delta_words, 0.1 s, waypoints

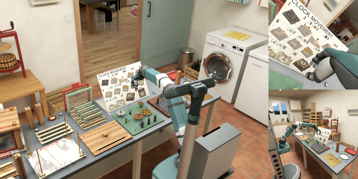R 38 1024 1663, 0 100 0, -41 0 91, 27, tips 16 26 124, 22 67 125, 4 68 126. Base. Camera 1186, 2 53 85, 100 -3 0

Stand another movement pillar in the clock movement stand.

R right 1 near 1 tipaway 0 close 1t500499500i500501500m500501500 B516500523
